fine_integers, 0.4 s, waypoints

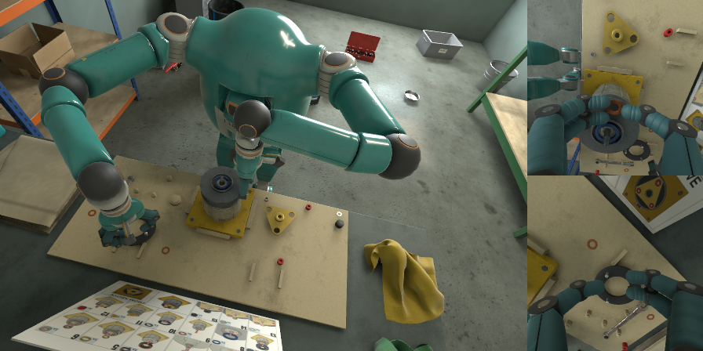R 563 -161 96, 0 0 -100, 72 -70 0, 26, tips 0 -22 130, 12 21 130, -12 21 131. L 393 73 176, -1 1 -100, 99 11 -1, 13, tips 0 16 129, 12 -14 130, -12 -15 130. Base. Camera 774 139 766, -59 -4 -81, -23 97 12
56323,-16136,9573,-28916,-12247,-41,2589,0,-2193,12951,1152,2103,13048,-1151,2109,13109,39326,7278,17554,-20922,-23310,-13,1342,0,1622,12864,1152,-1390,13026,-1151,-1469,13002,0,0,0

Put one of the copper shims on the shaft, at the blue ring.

56314,-16126,9572,-28910,-12246,-51,2645,0,-2222,12998,1152,2144,13112,-1151,2115,13100,39122,1195,18947,-20945,-23333,26,0,0,1106,12594,1152,-958,12831,-1151,-1035,12812,8,9,1
